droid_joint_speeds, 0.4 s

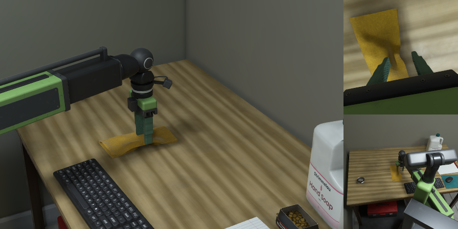R joints -55 160 1 -91 15, 427 556 46, 0 0 -100, 64 -77 0, 55. Torso joints 475. Camera 886 -944 948, -21 86 -47, 97 23 -1

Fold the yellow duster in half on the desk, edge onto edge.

[-0.11, 0.024, -0.01, -0.02, 0.11, 0.60, 0.001]
